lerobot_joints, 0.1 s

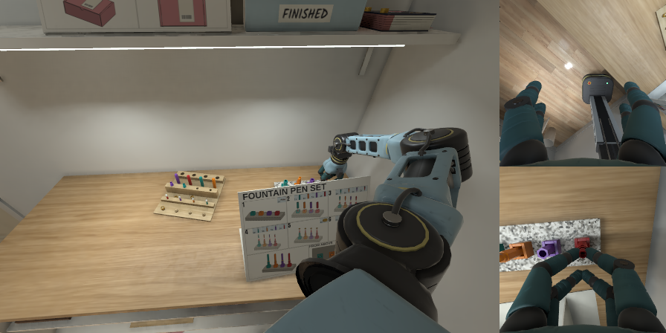R joints 76 98 -111 66 -75 50 -80, 276 -716 91, 10 -12 -99, -71 -70 2, 3, tips 19 -10 131, 19 10 132, -19 4 130, -19 -6 130. L joints 116 43 -101 86 -72 98 -47, 508 216 386, 0 0 -100, 0 -100 0, 112, tips 19 66 131, 19 -66 131, -19 -66 131, -19 66 131. Torso joints 776. Base. Head -46 41. Camera 110 -58 684, 52 -54 -66, -72 -70 0
{"right_j1.pos": 76.0, "right_j2.pos": 97.6, "right_j3.pos": -111.3, "right_j4.pos": 66.3, "right_j5.pos": -75.1, "right_j6.pos": 50.4, "right_j7.pos": -79.6, "right_grip.pos": 3, "right_thumb_x.pos": 18.6, "right_thumb_y.pos": -9.5, "right_thumb_z.pos": 130.9, "right_index_x.pos": 18.6, "right_index_y.pos": 9.7, "right_index_z.pos": 131.5, "right_middle_x.pos": -18.6, "right_middle_y.pos": 4.0, "right_middle_z.pos": 129.9, "right_ring_x.pos": -18.6, "right_ring_y.pos": -5.9, "right_ring_z.pos": 129.9, "left_j1.pos": 115.9, "left_j2.pos": 42.5, "left_j3.pos": -100.8, "left_j4.pos": 86.4, "left_j5.pos": -71.5, "left_j6.pos": 98.1, "left_j7.pos": -46.6, "left_grip.pos": 100, "left_thumb_x.pos": 18.6, "left_thumb_y.pos": 66.1, "left_thumb_z.pos": 131.0, "left_index_x.pos": 18.6, "left_index_y.pos": -66.1, "left_index_z.pos": 131.0, "left_middle_x.pos": -18.6, "left_middle_y.pos": -66.1, "left_middle_z.pos": 131.0, "left_ring_x.pos": -18.6, "left_ring_y.pos": 66.1, "left_ring_z.pos": 131.0, "t1.pos": 776.1, "forward.pos": 0.0, "left.pos": 0.0, "turn_left.pos": 0.0, "pan.pos": -45.8, "tilt.pos": 41.3}

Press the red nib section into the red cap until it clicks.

{"right_j1.pos": 75.2, "right_j2.pos": 95.5, "right_j3.pos": -113.4, "right_j4.pos": 63.8, "right_j5.pos": -71.9, "right_j6.pos": 49.0, "right_j7.pos": -81.3, "right_grip.pos": 0, "right_thumb_x.pos": 18.5, "right_thumb_y.pos": 11.1, "right_thumb_z.pos": 120.3, "right_index_x.pos": 19.6, "right_index_y.pos": -23.0, "right_index_z.pos": 110.5, "right_middle_x.pos": -18.6, "right_middle_y.pos": -22.6, "right_middle_z.pos": 112.0, "right_ring_x.pos": -18.6, "right_ring_y.pos": 20.7, "right_ring_z.pos": 112.1, "left_j1.pos": 115.8, "left_j2.pos": 41.9, "left_j3.pos": -100.8, "left_j4.pos": 85.9, "left_j5.pos": -71.5, "left_j6.pos": 98.2, "left_j7.pos": -46.6, "left_grip.pos": 100, "left_thumb_x.pos": 18.6, "left_thumb_y.pos": 66.1, "left_thumb_z.pos": 131.0, "left_index_x.pos": 18.6, "left_index_y.pos": -66.1, "left_index_z.pos": 131.0, "left_middle_x.pos": -18.6, "left_middle_y.pos": -66.1, "left_middle_z.pos": 131.0, "left_ring_x.pos": -18.6, "left_ring_y.pos": 66.1, "left_ring_z.pos": 131.0, "t1.pos": 775.3, "forward.pos": -0.1, "left.pos": -0.1, "turn_left.pos": 0.0, "pan.pos": -45.7, "tilt.pos": 41.3}
